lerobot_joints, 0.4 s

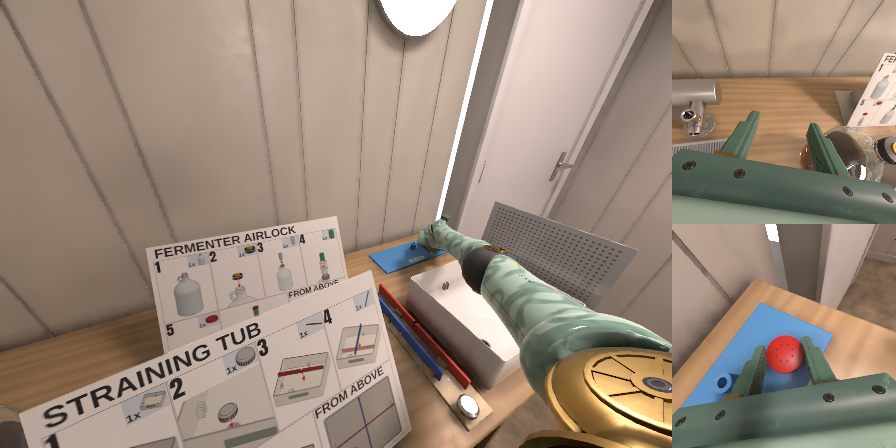R joints 71 57 -61 21 -138 39 32, 543 -818 26, 35 -64 -68, -88 -48 0, 43. L joints 121 78 -87 93 -93 74 -37, 592 418 340, 65 -39 -65, -51 -86 0, 60. Torso joints 223. Base. Head -38 28. Camera 189 -56 524, 70 -54 -47, -62 -79 0
{"right_j1.pos": 70.9, "right_j2.pos": 56.8, "right_j3.pos": -61.3, "right_j4.pos": 21.4, "right_j5.pos": -137.8, "right_j6.pos": 38.7, "right_j7.pos": 32.3, "right_grip.pos": 39, "left_j1.pos": 121.5, "left_j2.pos": 78.3, "left_j3.pos": -86.7, "left_j4.pos": 92.6, "left_j5.pos": -92.6, "left_j6.pos": 74.1, "left_j7.pos": -36.9, "left_grip.pos": 54, "t1.pos": 222.8, "forward.pos": 0.0, "left.pos": 0.0, "turn_left.pos": 0.0, "pan.pos": -38.0, "tilt.pos": 27.9}

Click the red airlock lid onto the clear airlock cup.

{"right_j1.pos": 73.7, "right_j2.pos": 71.4, "right_j3.pos": -69.2, "right_j4.pos": 50.9, "right_j5.pos": -143.7, "right_j6.pos": 51.0, "right_j7.pos": 42.0, "right_grip.pos": 29, "left_j1.pos": 121.6, "left_j2.pos": 78.3, "left_j3.pos": -86.7, "left_j4.pos": 92.5, "left_j5.pos": -92.6, "left_j6.pos": 74.1, "left_j7.pos": -36.9, "left_grip.pos": 54, "t1.pos": 222.5, "forward.pos": 0.0, "left.pos": 0.0, "turn_left.pos": 0.0, "pan.pos": -38.0, "tilt.pos": 27.9}
